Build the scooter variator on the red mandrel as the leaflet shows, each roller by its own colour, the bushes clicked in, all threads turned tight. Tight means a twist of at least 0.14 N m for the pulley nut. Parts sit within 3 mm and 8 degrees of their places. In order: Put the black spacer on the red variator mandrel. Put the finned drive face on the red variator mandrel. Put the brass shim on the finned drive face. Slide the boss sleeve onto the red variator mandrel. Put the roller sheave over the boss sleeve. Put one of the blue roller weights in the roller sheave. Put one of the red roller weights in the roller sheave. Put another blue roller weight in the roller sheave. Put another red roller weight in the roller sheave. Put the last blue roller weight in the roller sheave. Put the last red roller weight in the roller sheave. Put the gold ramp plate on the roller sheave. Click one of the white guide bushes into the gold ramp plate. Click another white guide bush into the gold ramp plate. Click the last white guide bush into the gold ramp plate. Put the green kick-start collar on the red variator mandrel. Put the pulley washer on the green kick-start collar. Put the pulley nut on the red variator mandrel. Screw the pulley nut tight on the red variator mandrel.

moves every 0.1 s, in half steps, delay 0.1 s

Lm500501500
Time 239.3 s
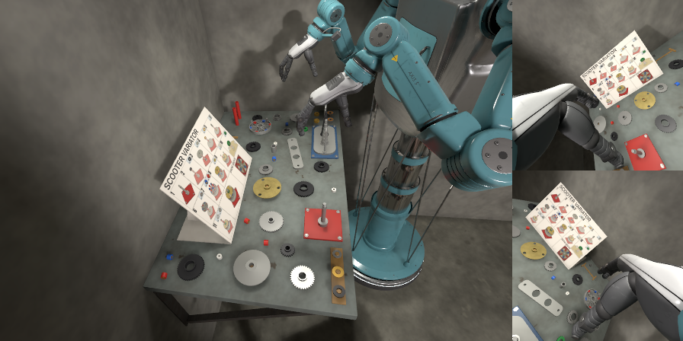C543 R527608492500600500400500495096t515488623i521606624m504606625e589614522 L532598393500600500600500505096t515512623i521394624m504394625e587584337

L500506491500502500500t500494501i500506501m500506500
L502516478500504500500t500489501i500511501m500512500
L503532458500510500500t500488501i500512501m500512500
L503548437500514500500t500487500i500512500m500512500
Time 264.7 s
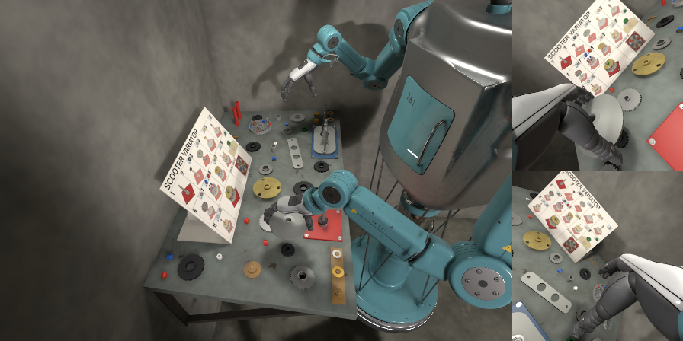C543 R528629491500600500400500495096t515488623i521606624m504606625e606625509 L512657367495600501594505467096t515509624i521389620m503391624e588627309

L591486556499510498500
L590490555500510500500
L581500550502510499500
L567512542501508497500
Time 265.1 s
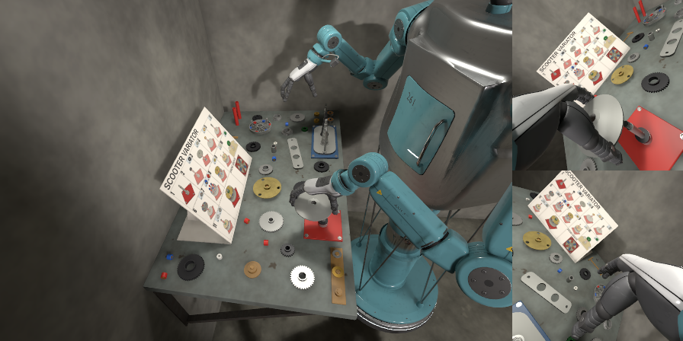C543 R528629491500600500400500495096t515488623i521606624m504606625e606625509 L530655379495600502592505461096t515509624i521389620m503391624e595631312

L540522524
L517524511
L504516503
Lt500479503m501510501
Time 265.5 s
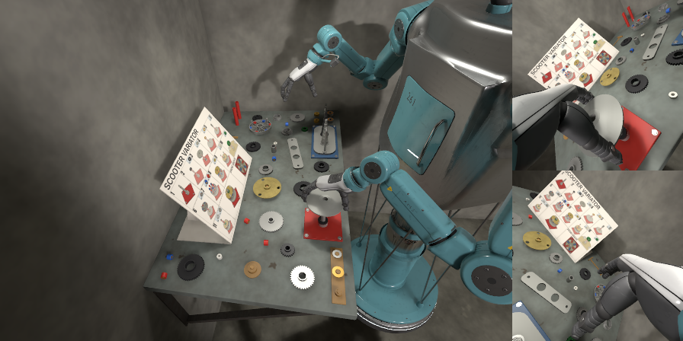C543 R528629491500600500400500495096t515488623i521606624m504606625e606625509 L536660382497600502591504459096t515509624i521389620m503391624e599633313

hold
hold
hold
hold
L498506501
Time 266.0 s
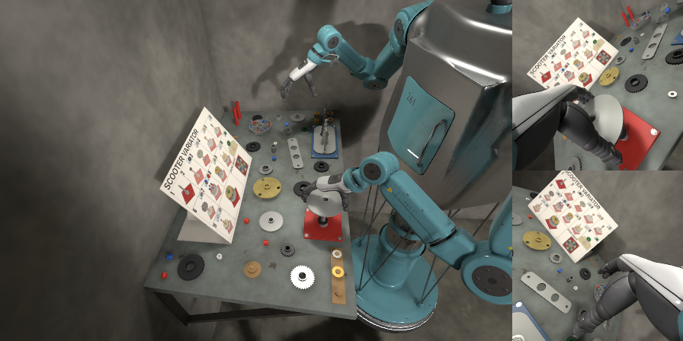C543 R528629491500600500400500495096t515488623i521606624m504606625e606625509 L536660382497600502591504459096t515509624i521389620m504391624e599633313

L498514501
L500518500
L500520500502500499500
L500520500
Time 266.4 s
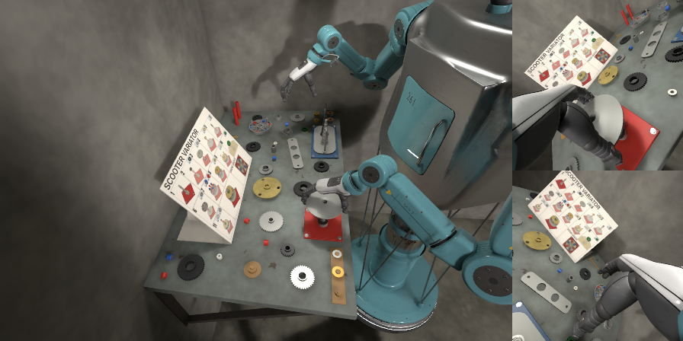C543 R528629491500600500400500495096t515488623i521606624m504606625e606625509 L536663382497600502591504459096t515509624i521389620m504391624e600633313

L500518500
hold
L500502500
hold
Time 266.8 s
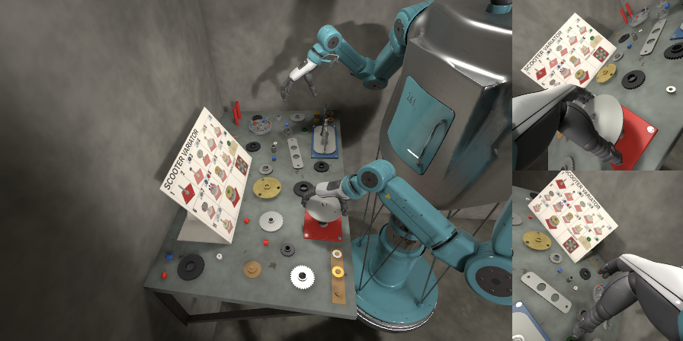C543 R528629491500600500400500495096t515488623i521606624m504606625e606625509 L536666382497600503591504459096t515509624i521389620m504391624e601634313

hold
L500516500
L500532500
L502546499e510502497
L502550499
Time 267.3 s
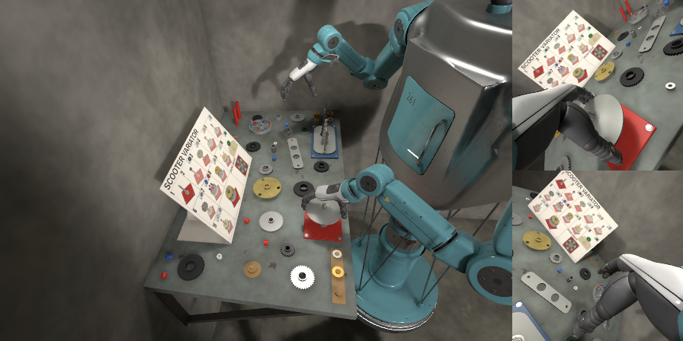C543 R528629491500600500400500495096t515488623i521606624m504606625e606625509 L535672382497600502591504459096t515509624i521389620m504391624e603634313

L500546500t499479503m502510502
L500536500
L500520500
hold
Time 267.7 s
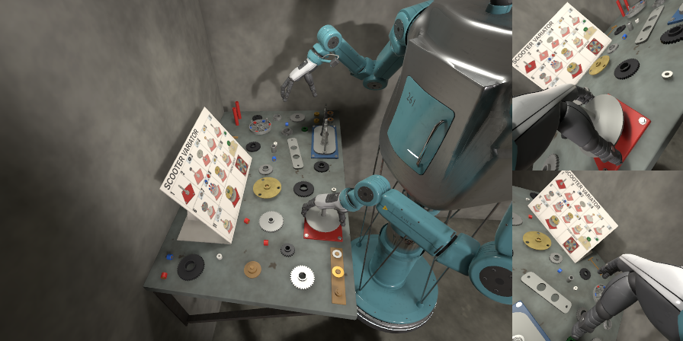C543 R528629491500600500400500495096t515488623i521606624m504606625e605625510 L535679382497600503591504459096t515509624i522389620m505391624e604635313

hold
L502504499t499485503i499509503m500508501
L502506499t500495501i500503501m500503500
L502504499t500501500i500499500m500499500
Li500498499m500498499
L502502499t500501500i500498499m500498499
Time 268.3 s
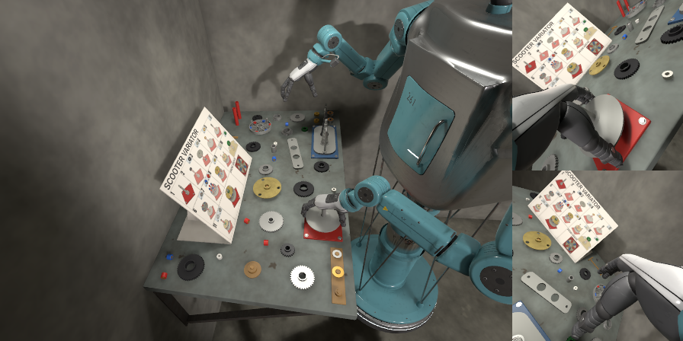C543 R528629491500600500400500495096t515488623i521606624m504606625e606625510 L535679382497600503591504459096t515511623i522388620m504389623e604635313

L502498499i500498498m500498498
L502484499t500505498i500494495m500495496
L500466500t500512494i500487491m500489492
L500440500t501515492i499488492m500491494
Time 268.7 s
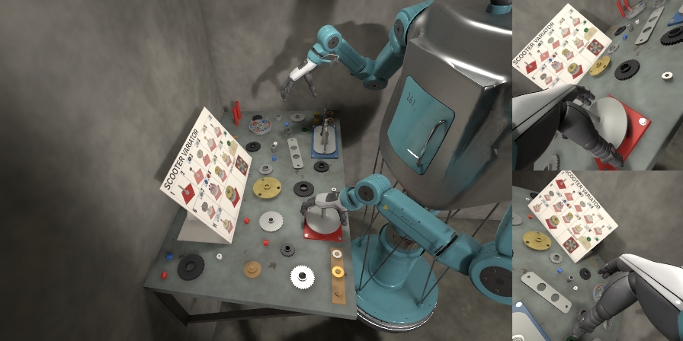C543 R528629491500600500400500495096t515488623i521606624m504606625e606625510 L536676382497600503591504459096t515516621i522381615m504383619e604634313

L500422500i499493495m500496497
L500414500t499505497i500499500m500500501
L500416500t500501498i500502502m500501501
L500434500t500500499i500504503
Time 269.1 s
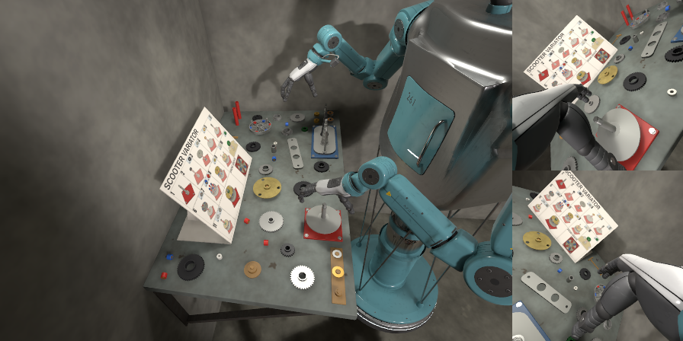C543 R528629491500600500400500495096t515488623i521606624m504606625e606625510 L536659382497600503591504459096t515527615i521375611m504379616e599633313

L500456500i500505503
L500478500i500504503
hold
hold
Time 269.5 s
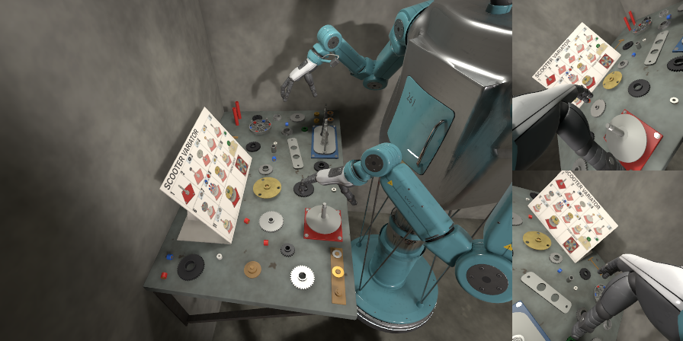C543 R528629491500600500400500495096t515488623i521606624m504606625e606625510 L536653382497600503591504459096t515527615i521380615m504379617e596632314

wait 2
Lt500498501i499502502m500508502
Lt502495504i497506505m499531502
Lt502491506i495511507m501565482
Lt498488507i495512507m502565462
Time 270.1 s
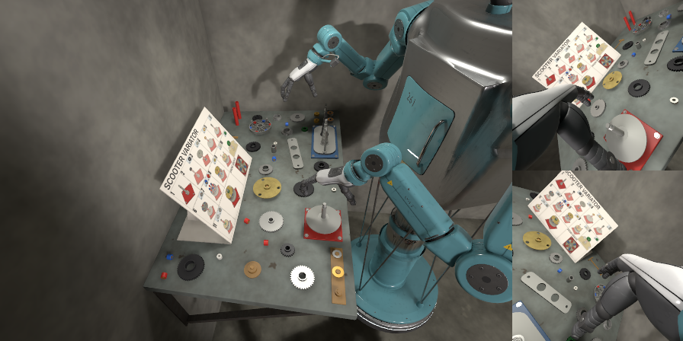C543 R528629491500600500400500495096t515488623i521606624m504606625e606625510 L536653382497600503591504459096t517522618i518385620m505415617e596632314

Lt500490505m501541462
hold
Lt500498501
Lm501501494
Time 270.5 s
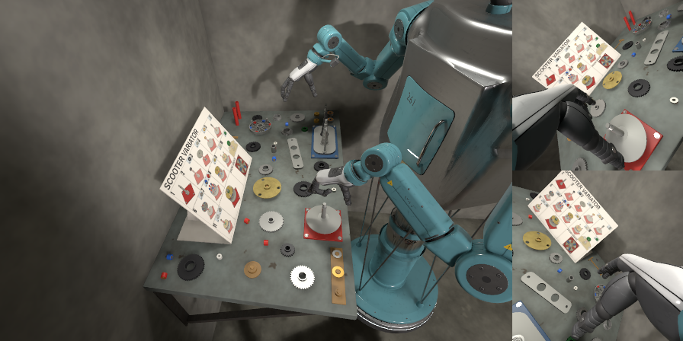C543 R528629491500600500400500495096t515488623i521606624m504606625e606625510 L536653382497600503591504459072t516513623i515395624m506456579e596632314

Lt499493502i500503501
L500504491500504500500t500488501i500508501
L501508477502506499500t500488501i500513501m500500499
L501514459504508495500t500490499i500510500e517478446
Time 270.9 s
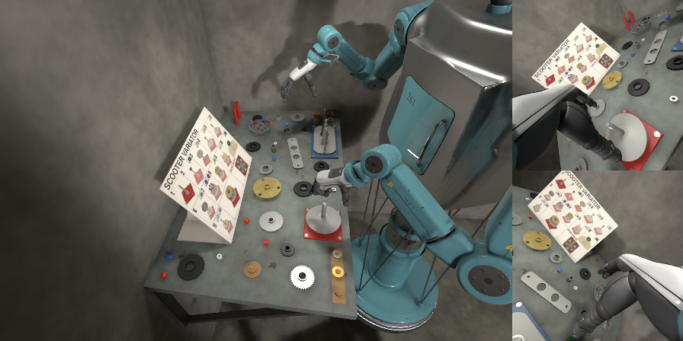C543 R528629491500600500400500495096t515488623i521606624m504606625e606625510 L536654380497600503590504457056t516502625i515404627m506456575e597631311

L502518443506512495500t500491495i500506498
L501524429508514494500t500489489i500507490
L502528422508516494500t500488483i500511482
L502528418508516494500t500491487i501510484
